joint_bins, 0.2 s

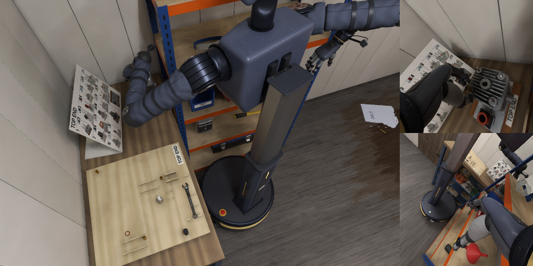R joints 72 143 -118 115 123 -70 -132, 17 -466 242, 0 0 -100, 13 99 0, 96, tips 15 -12 123, 21 106 124, 4 106 125, -13 107 122, -28 104 102. L joints 33 42 -45 99 16 -79 76, 580 287 189, 7 -6 -100, -84 -54 -3, 29, tips 15 -25 124, 24 -68 125, 6 -69 126, -10 -41 66, -21 -39 59. Torso joints 931. Base. Camera -428 561 1135, 46 -30 -83, -59 -81 -4

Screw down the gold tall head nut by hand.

128 128 127 128 128 128 128 255 128 128 128 128 128 128 128 128 128 128 128 128 128 128 128 137 101 131 107 110 73 186 76 128 128 128 128 128 128 128 128 128 128 128 128 128 128 128 129 128 128 128
